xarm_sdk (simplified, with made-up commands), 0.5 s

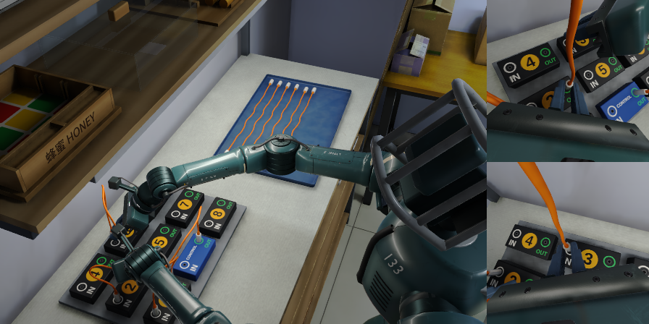R 752 -144 904, 62 15 -77, 25 -97 2, 13. L 674 -51 903, 37 -53 -76, -82 -57 0, 13. Base. Camera 311 669 1882, 10 -75 -65, -99 -14 0
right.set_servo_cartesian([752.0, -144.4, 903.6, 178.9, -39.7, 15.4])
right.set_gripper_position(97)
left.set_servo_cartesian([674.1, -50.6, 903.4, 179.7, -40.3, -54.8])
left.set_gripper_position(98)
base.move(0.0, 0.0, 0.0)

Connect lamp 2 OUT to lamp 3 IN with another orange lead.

right.set_servo_cartesian([752.2, -145.6, 902.2, 178.9, -39.7, 15.3])
right.set_gripper_position(0)
left.set_servo_cartesian([673.8, -50.8, 901.1, 179.7, -40.3, -54.8])
left.set_gripper_position(0)
base.move(-0.1, -0.2, 0.0)
